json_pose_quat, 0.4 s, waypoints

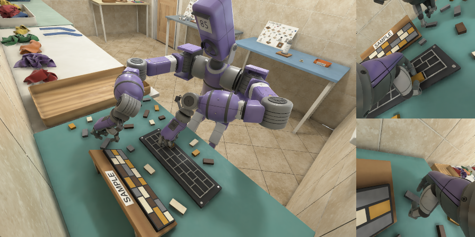R 670 -203 30, 0 0 -100, 42 -91 0, 20, tips 17 22 107, 17 71 108, 6 44 74, -10 40 66. L 511 8 22, -10 3 -99, -96 26 11, 9, tips 17 -30 107, 18 -62 108, 6 -45 63, -10 -43 55. Base. Camera 954 277 605, -67 -37 -64, -55 83 10
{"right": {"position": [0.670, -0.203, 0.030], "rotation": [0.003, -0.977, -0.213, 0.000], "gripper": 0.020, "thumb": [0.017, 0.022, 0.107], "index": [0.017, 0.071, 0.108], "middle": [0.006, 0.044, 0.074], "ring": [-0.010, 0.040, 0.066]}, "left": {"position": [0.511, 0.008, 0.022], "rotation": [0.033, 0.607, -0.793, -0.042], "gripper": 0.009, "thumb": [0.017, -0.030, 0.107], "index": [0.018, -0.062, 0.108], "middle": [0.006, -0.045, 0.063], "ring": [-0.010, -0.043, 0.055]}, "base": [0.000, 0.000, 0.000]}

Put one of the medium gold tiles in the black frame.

{"right": {"thumb": [0.017, 0.023, 0.106], "index": [0.017, 0.072, 0.107], "middle": [0.006, 0.044, 0.075]}, "left": {"position": [0.511, 0.006, 0.018], "gripper": 0.000, "thumb": [0.018, -0.035, 0.104], "index": [0.019, -0.055, 0.105], "ring": [-0.010, -0.044, 0.056]}}
